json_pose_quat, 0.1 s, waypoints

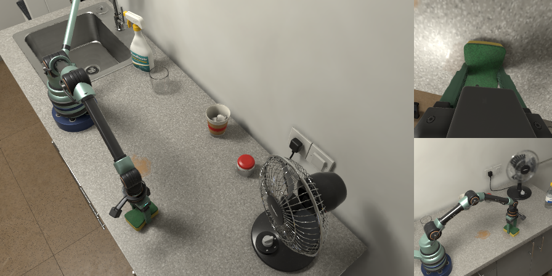R 365 -392 20, -2 2 -100, 83 -55 -3, 52. Camera 633 -862 1081, -7 60 -79, 99 14 1
{"arm": {"position": [0.365, -0.392, 0.020], "rotation": [0.013, -0.882, -0.472, 0.003], "gripper": 0.052}}

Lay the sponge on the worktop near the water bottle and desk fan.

{"arm": {"position": [0.380, -0.405, 0.019], "rotation": [0.010, -0.887, -0.461, 0.000], "gripper": 0.051}}
